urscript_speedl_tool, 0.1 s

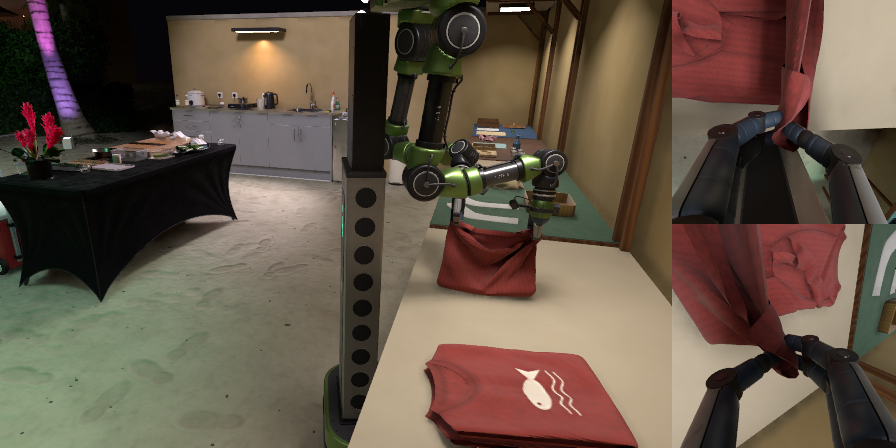R 598 462 1281, 16 84 52, 25 -54 80, 0, tips 0 -6 141, 12 8 144, -12 8 145. L 381 461 1350, -6 98 -20, -29 -21 -93, 0, tips 0 7 142, 12 -8 144, -12 -8 144. Base. Camera 1448, 0 32 95, 100 -1 0

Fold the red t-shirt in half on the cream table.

speedl(in_tool([0.003, 0.007, 0.003, 0.00, 0.00, 0.00]), a=5) # right
rq_move(255) # right
set_thumb([0.000, 0.000, 0.000]) # right
set_index([0.000, 0.000, 0.000]) # right
set_middle([0.000, 0.000, 0.000]) # right
speedl(in_tool([-0.003, -0.007, -0.002, 0.00, 0.00, 0.00]), a=5) # left
rq_move(255) # left
set_thumb([0.000, 0.000, 0.000]) # left
set_index([0.000, 0.000, 0.000]) # left
set_middle([0.000, 0.000, 0.000]) # left
set_base([0.098, 0.232, -0.01])
